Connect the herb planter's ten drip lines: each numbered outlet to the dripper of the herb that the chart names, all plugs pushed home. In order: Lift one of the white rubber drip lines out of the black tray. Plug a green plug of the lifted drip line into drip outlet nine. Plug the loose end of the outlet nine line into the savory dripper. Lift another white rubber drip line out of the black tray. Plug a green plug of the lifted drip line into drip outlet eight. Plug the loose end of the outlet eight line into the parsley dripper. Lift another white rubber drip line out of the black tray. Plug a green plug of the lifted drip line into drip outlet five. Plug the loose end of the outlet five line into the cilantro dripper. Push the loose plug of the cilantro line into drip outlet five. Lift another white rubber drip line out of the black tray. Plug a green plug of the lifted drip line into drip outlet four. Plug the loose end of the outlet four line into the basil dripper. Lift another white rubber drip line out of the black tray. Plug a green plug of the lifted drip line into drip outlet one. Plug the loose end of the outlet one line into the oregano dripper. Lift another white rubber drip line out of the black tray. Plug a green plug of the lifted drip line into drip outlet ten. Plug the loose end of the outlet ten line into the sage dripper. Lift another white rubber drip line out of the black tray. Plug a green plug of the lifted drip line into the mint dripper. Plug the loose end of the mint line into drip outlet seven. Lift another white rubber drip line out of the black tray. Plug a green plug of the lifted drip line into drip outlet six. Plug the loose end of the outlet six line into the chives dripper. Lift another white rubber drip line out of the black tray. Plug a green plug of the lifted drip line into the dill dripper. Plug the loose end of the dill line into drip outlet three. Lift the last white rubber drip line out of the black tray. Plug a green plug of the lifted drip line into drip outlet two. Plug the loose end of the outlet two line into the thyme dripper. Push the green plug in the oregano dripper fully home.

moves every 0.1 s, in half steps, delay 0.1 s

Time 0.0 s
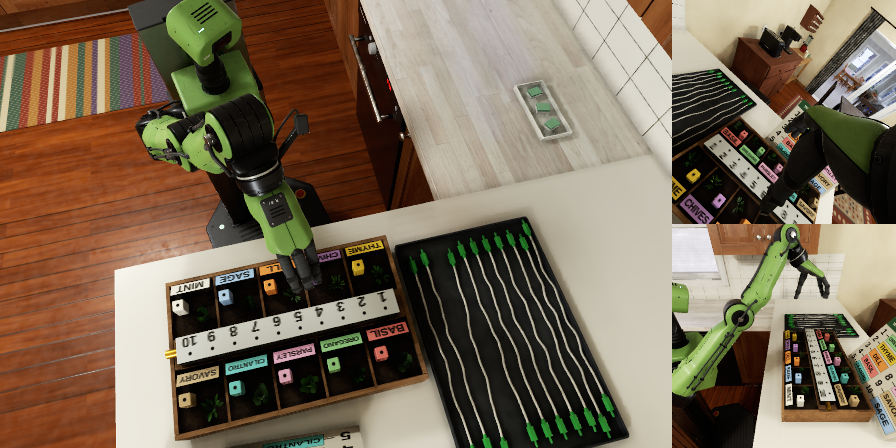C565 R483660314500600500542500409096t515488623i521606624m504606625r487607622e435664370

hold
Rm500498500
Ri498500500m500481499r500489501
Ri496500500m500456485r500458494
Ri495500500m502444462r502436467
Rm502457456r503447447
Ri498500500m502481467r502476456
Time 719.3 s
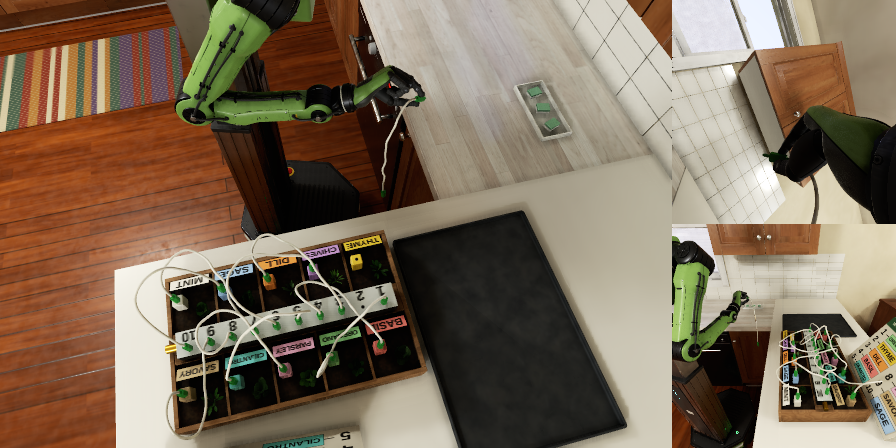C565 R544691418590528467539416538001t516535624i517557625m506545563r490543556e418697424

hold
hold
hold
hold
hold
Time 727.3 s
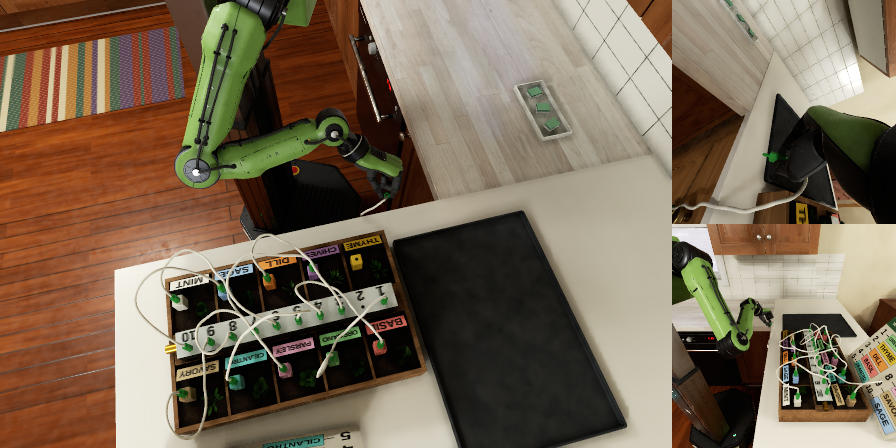C565 R528724371506590457599490492001t516535624i517557625m506545563r490544556e430689373

R502454410484534508500
R498452412484534506500
R492452414482534506500
R486454414482534504500
R480458414482534504500
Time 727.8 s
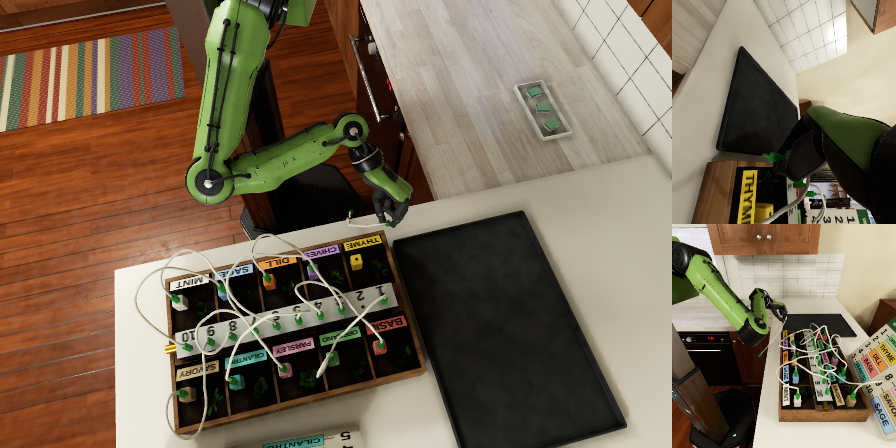C565 R525712347485583446592492463001t516535624i517557625m506545563r490544556e439678358

R474466415480532506500
R466476411480532508500
R460486405480530508500
R460506405482524510500
R462522409486516510500
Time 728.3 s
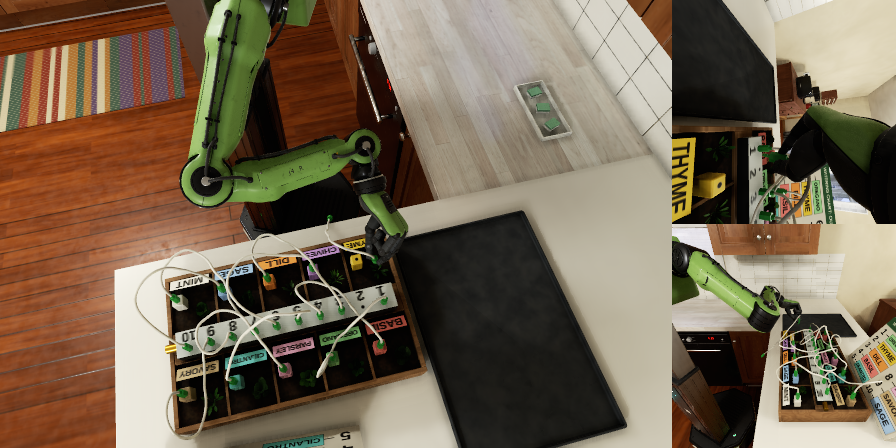C565 R515708323464572440580490440001t516535624i517557625m506545563r490544556e442664349

R470536423494510508500
R481542438500504506500
R491538460
R497528476
R500514490502500500500
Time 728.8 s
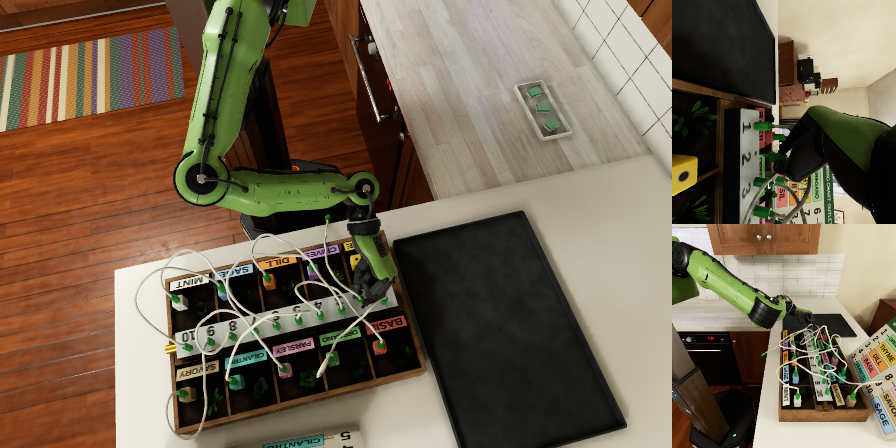C565 R510717309458569441577493437001t516535624i517557625m506545563r490544556e440663349

R502506498
hold
hold
hold
R500500500
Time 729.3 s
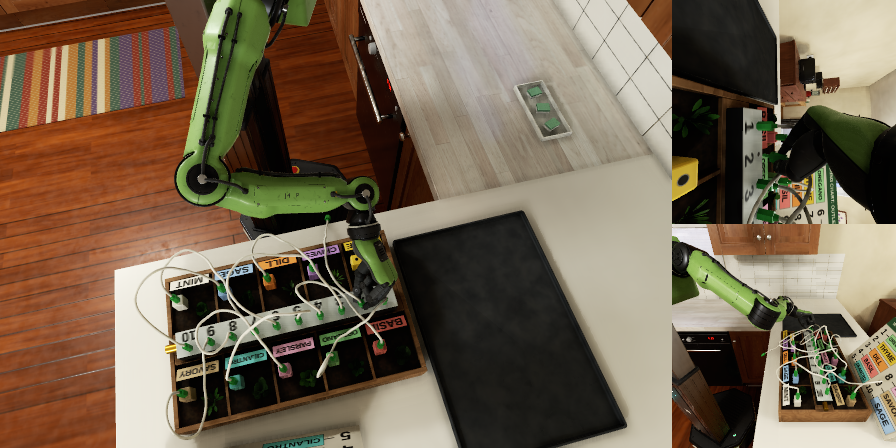C565 R510717308458569441577493437001t516535624i517557625m506545563r490544556e440664349

hold
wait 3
R498500498
hold
hold
R500502500
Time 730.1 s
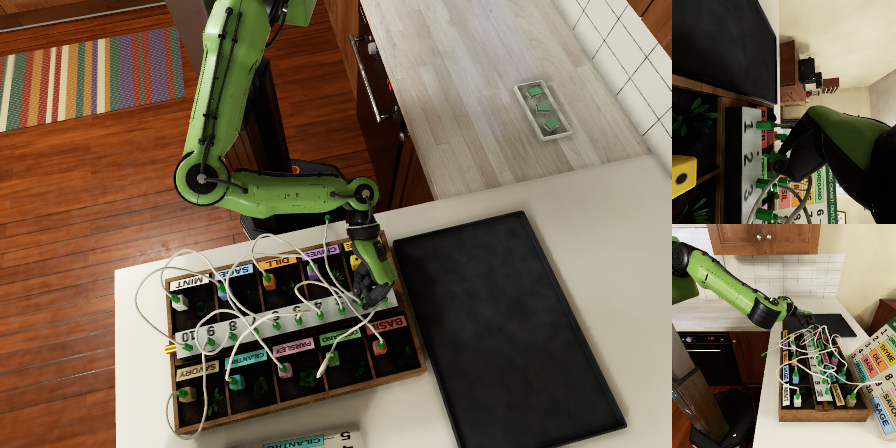C565 R510717308458569441577493437001t516535624i517557625m506545563r490544556e440663349

hold
hold
R502504500502498500500
R502508498
R500510498
R500508500502500500500
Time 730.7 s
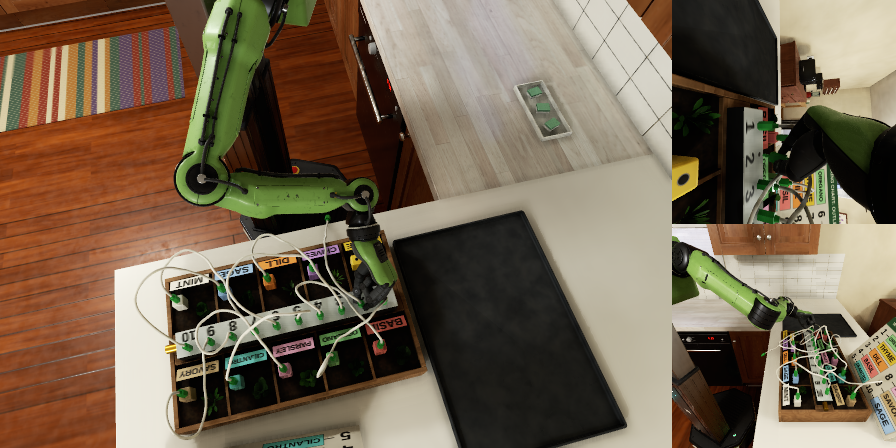C565 R510719308458570442578494437001t516535624i517557625m506545563r490544556e440664349

R502508500502498500500
R502508500502498500500
R502508502502496502500
R504506506502494502500
R506506506
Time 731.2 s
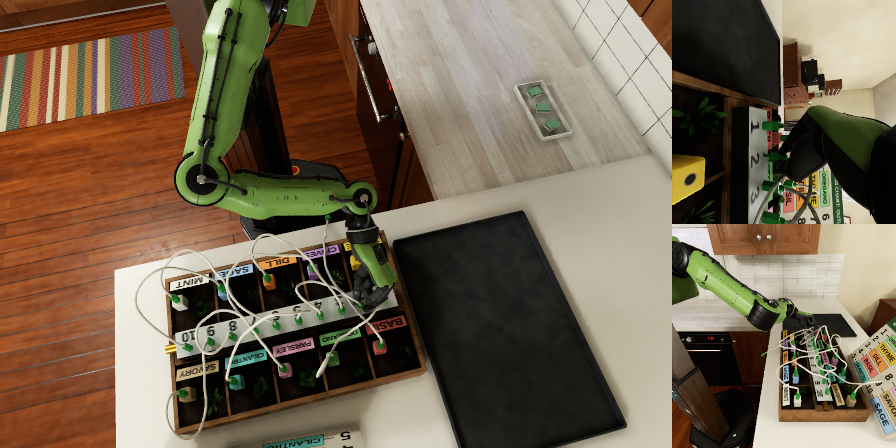C565 R511720308460570442579495439001t516535624i517557625m506545563r490544556e440664350

R506506504502500500500
R504506502504506496500
R502504500504512492500
hold
hold
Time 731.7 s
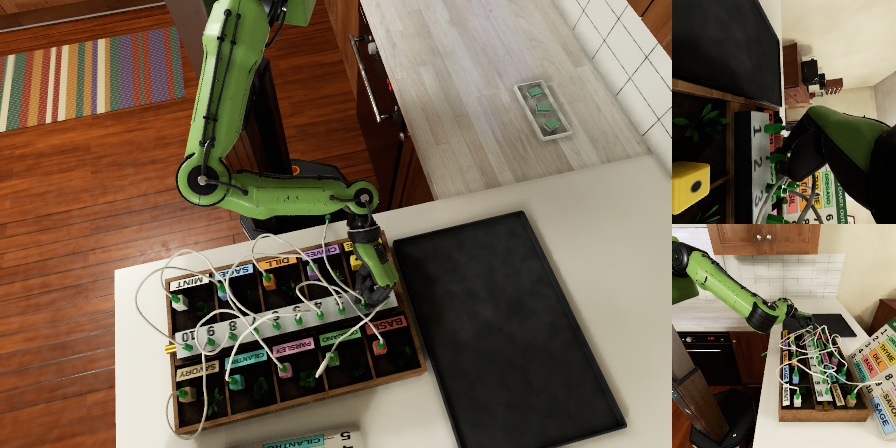C565 R512721309460573444576493436001t514535624i517557625m506545563r490544556e440667351

R500504500
hold
hold
hold
hold
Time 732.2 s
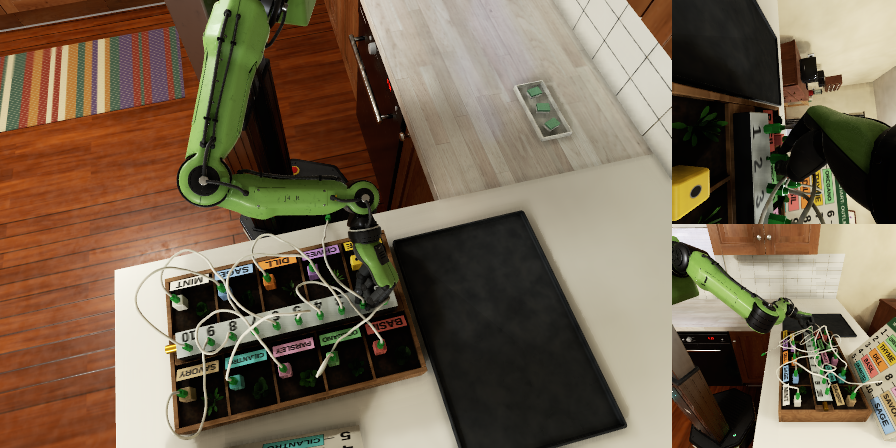C565 R512721309460573445576493436001t514535624i517557625m506545563r490544556e440667351

R500504502t504525490i504474488
R498506502t504528488i505472486
R498510502502500500500i505471485
R498512502t505528487
R496516502504500500500t505529487i506470485
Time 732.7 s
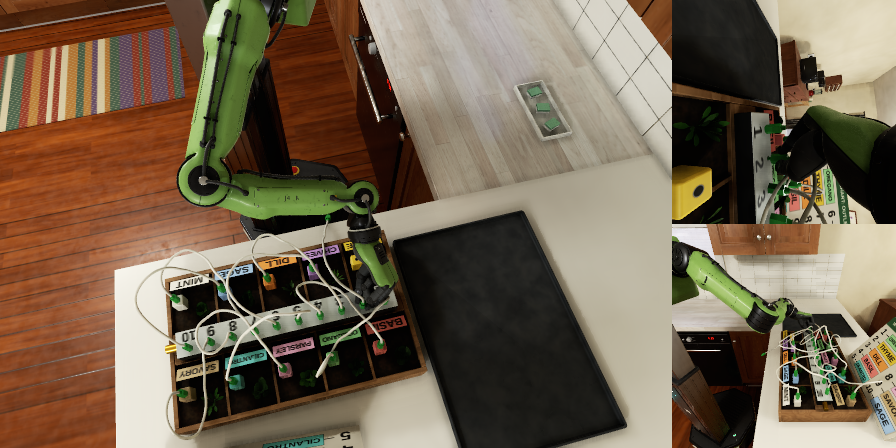C565 R512722309460573445576493436000t513536624i516557625m506545563r490544556e440667351

R496518500
R496516500
hold
hold
hold
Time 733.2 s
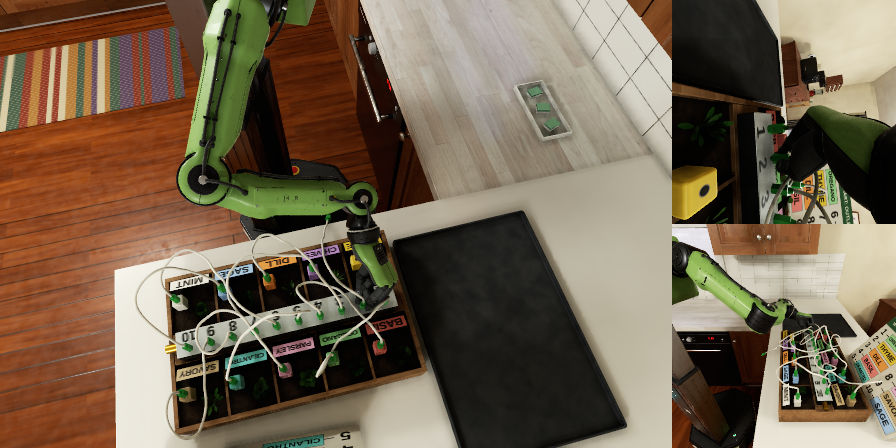C565 R512723309461574445576493436000t512537623i516558626m506545563r490544556e440667351

hold
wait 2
R494512500
hold
R492516500
R492522500504502502500
